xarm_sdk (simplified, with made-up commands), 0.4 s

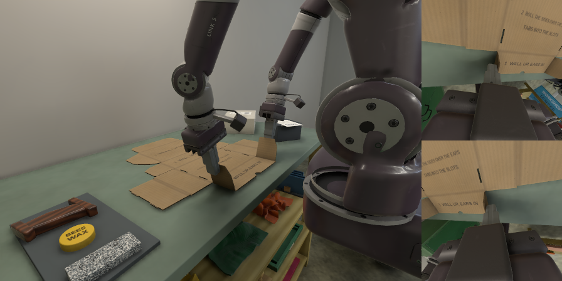R 348 -144 65, 1 28 -96, 0 -96 -28, 0. L 350 152 65, 1 -28 -96, 0 -96 28, 0. Base. Camera 38 517 285, 62 -72 -30, -76 -65 -2
right.set_servo_cartesian([348.2, -143.9, 64.5, -163.7, -0.4, -0.2])
right.set_gripper_position(0)
left.set_servo_cartesian([349.9, 151.8, 64.8, 164.0, -0.6, 0.2])
left.set_gripper_position(0)
base.move(0.0, 0.0, 0.0)

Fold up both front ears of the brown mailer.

right.set_servo_cartesian([347.9, -102.2, 56.5, -160.0, -0.1, -0.2])
left.set_servo_cartesian([349.8, 109.5, 57.6, 160.2, -0.6, 0.2])
base.move(0.1, 0.0, 0.0)
